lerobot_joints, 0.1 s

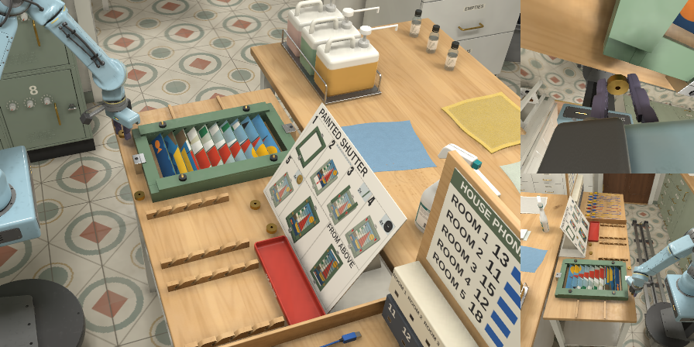R joints -35 29 -25 124 14 36 -47, 454 104 890, 0 0 -100, 50 -87 0, 27. Torso joints 494. Base. Camera 329 -1312 1968, 28 69 -67, 93 -36 2
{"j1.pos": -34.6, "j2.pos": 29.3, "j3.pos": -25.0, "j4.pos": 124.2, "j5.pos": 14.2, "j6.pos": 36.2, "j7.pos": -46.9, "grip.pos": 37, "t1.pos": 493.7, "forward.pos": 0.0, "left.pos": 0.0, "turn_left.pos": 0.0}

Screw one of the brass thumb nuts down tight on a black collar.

{"j1.pos": -35.8, "j2.pos": 28.0, "j3.pos": -27.5, "j4.pos": 119.8, "j5.pos": 9.7, "j6.pos": 43.3, "j7.pos": -46.8, "grip.pos": 1, "t1.pos": 494.3, "forward.pos": 0.0, "left.pos": 0.1, "turn_left.pos": 0.0}
